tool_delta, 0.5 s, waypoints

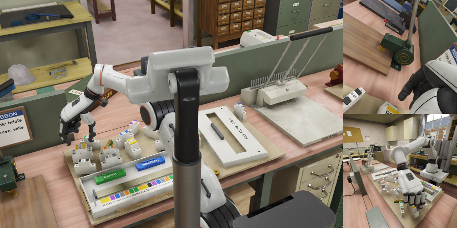R -395 883 1218, 1 100 0, -97 1 -24, 43, tips 21 22 177, 21 111 178, 9 62 105, -14 57 94, -30 55 85. Base. Camera 1009, -1 53 85, 100 3 0

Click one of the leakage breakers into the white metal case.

R499501525499500500492t500507500i500494500m500500499r499500500l500500500 B500500500
